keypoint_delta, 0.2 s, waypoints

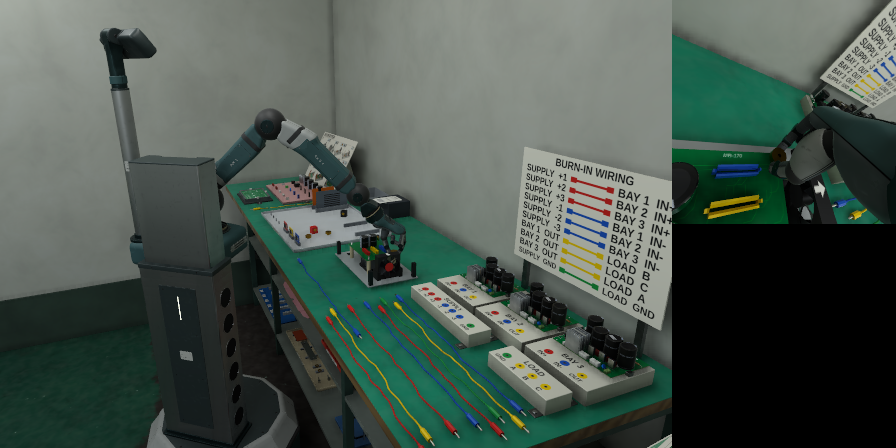R 179 650 1570, 3 99 11, 97 0 -23, 8, tips 13 31 124, 16 63 125, 7 45 62. Base. Camera 1527, -1 33 94, 100 3 0

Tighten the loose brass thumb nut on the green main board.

R494502490518498518501498518t506523492i503479492m500500500
